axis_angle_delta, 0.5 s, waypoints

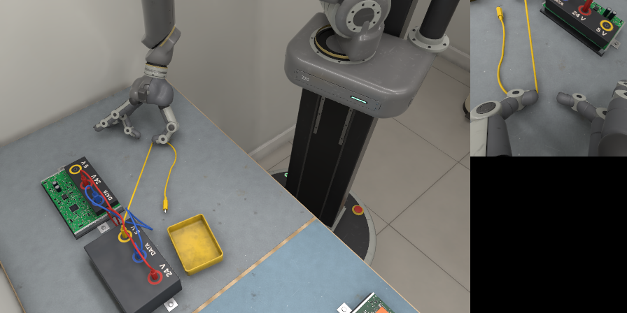R 348 -390 861, 58 14 -81, 33 -94 8, 31, tips 0 -30 160, 30 123 158, 0 24 160, -30 122 159. Camera 848 217 1701, -54 -34 -77, -54 84 1

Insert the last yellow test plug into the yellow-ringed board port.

position: 3.2 -0.9 -0.1; rotation: -0.13 0.09 -0.99 8.6; gripper: 2.4; thumb: 0.0 0.9 -0.8; index: 0.0 0.2 -0.2; middle: 0.0 0.3 0.0; ring: 0.0 0.3 -0.3
